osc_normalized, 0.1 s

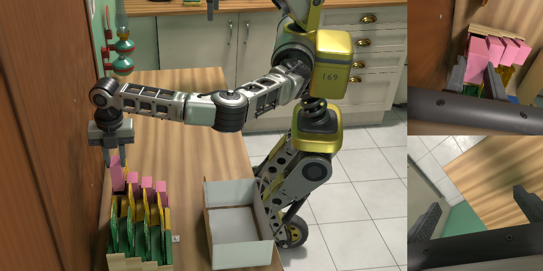R 380 -349 308, 0 0 -100, 0 100 0, 110. L 474 507 211, 0 0 -100, -95 -31 0, 27. Base. Camera 61 1336 949, 17 -79 -59, -98 -21 0

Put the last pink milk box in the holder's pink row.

[0.000, 0.000, 0.000, 0.000, 0.000, 0.000, -1.00, 0.001, -0.002, -0.043, 0.000, 0.000, 0.000, 0.53, 0.000, 0.000, 0.000]
